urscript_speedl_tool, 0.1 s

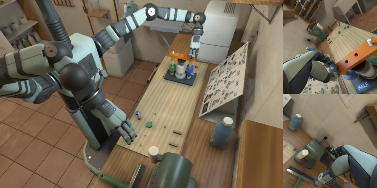R -107 466 279, 0 100 0, 82 0 -57, 81, tips 13 -10 103, 18 89 104, 3 90 105, -11 90 102. L 241 674 880, 0 100 0, 24 1 97, 24, tips 14 -19 105, 20 -56 106, 5 -57 105, -8 -35 47. Base. Camera 883, -7 75 66, 100 9 0

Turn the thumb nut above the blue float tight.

speedl(in_tool([0.000, 0.000, 0.000, 0.00, 0.00, 0.00]), a=5) # right
rq_move(0) # right
set_thumb([0.000, 0.000, 0.000]) # right
set_index([0.000, 0.000, 0.000]) # right
set_middle([0.000, 0.000, 0.000]) # right
set_ring([0.000, 0.000, 0.000]) # right
speedl(in_tool([-0.002, -0.004, 0.003, 0.01, -0.01, -1.62]), a=5) # left
rq_move(177) # left
set_thumb([0.001, 0.011, 0.001]) # left
set_index([0.003, -0.017, 0.001]) # left
set_middle([0.000, -0.017, 0.003]) # left
set_ring([0.000, 0.000, 0.000]) # left
set_base([0.000, 0.000, 0.00])
